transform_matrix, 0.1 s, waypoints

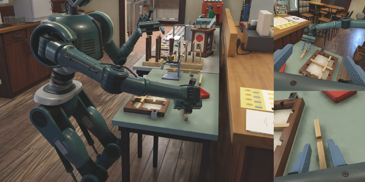R 558 -20 35, -19 77 -61, 97 25 1, 36. L 334 275 309, 39 -90 -21, -92 -38 -8, 110. Base. Camera 654 -1129 552, -26 89 -37, 96 28 0
right matrix: -0.160 0.969 -0.187 0.558 0.587 0.246 0.771 -0.020 0.793 0.013 -0.608 0.035; gripper: 0.036
left matrix: 0.006 -0.920 0.391 0.334 -0.223 -0.382 -0.897 0.275 0.975 -0.082 -0.208 0.309; gripper: 0.110
base: 0.000 0.000 0.000

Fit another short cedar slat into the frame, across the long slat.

right matrix: -0.161 0.969 -0.185 0.558 0.588 0.245 0.771 -0.019 0.793 0.015 -0.609 0.030
